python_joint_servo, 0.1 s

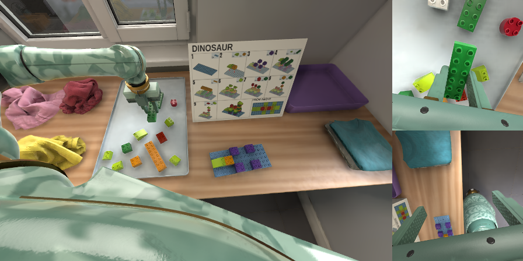R joints 164 77 -126 96 -136 149 -165, 417 -488 356, 0 0 -100, -85 -53 0, 110. L joints 92 66 -93 120 109 -97 -73, 435 297 81, 0 -1 -100, 39 -92 1, 31. Torso joints 233. Base. Camera 175 20 509, 46 15 -87, 31 -95 0
right.servo_j([2.861, 1.344, -2.192, 1.674, -2.378, 2.601, -2.888])
right.gripper.move(0.110)
left.servo_j([1.598, 1.153, -1.623, 2.098, 1.900, -1.684, -1.275])
left.gripper.move(0.031)
torso.move(0.233)
base.move(0.000, 0.000, 0.000)

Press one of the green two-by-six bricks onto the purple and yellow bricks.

right.servo_j([2.862, 1.345, -2.192, 1.673, -2.378, 2.601, -2.889])
left.servo_j([1.609, 1.031, -1.643, 2.161, 1.888, -1.713, -1.057])
left.gripper.move(0.000)
